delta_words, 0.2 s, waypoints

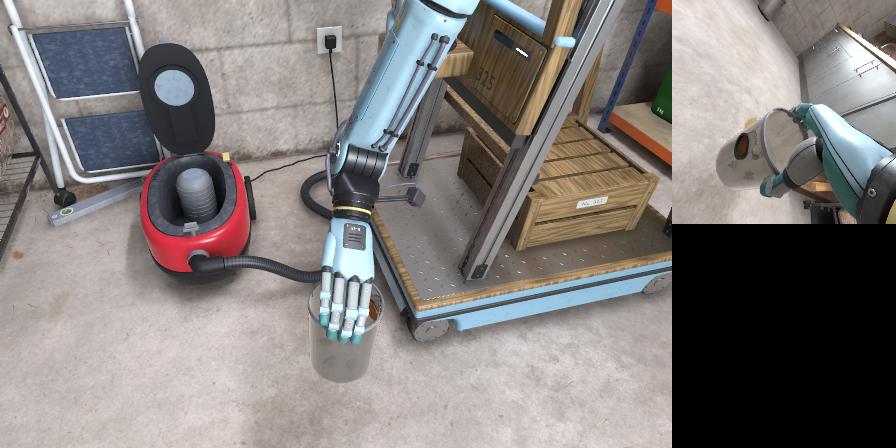R 13 588 485, -23 95 -21, 10 -20 -98, 96, tips 16 -10 122, 21 117 117, 4 114 120, -13 110 120, -28 108 99. Camera 989, 0 65 76, 100 0 0

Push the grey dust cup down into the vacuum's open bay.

R left 41 away 57 cw 12t497530502i500473507m500487502r501491503l500501499
